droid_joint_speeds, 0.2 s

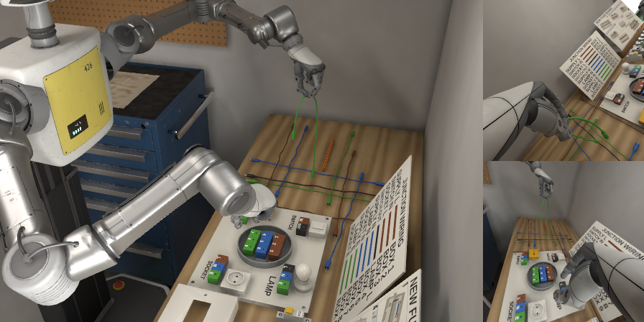R joints 52 50 -38 105 93 -72 5, 614 -122 253, -30 19 -93, 53 85 0, 14, tips 15 30 134, 16 71 136, 7 47 80, -11 43 71. L joints 43 89 -40 118 78 -50 25, 622 401 314, 6 -5 -100, -93 36 -7, 0, tips 19 -46 123, 22 -59 124, 7 -49 68, -11 -47 60. Torso joints 794. Base. Camera 912 -895 966, -30 77 -56, 94 35 -3

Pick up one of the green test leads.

[0.00, -0.01, -0.01, 0.00, -0.01, 0.01, 0.00, 0.87, 0.000, 0.000, 0.000, 0.000, 0.000, 0.000, 0.000, 0.000, 0.000, 0.000, 0.000, 0.000, 0.33, 0.01, 0.22, -0.01, 0.64, -0.21, -0.54, 1.00, 0.000, 0.000, 0.000, 0.000, 0.000, 0.000, 0.000, 0.000, 0.000, 0.000, 0.000, 0.000, 0.000, 0.000, 0.000, 0.00]
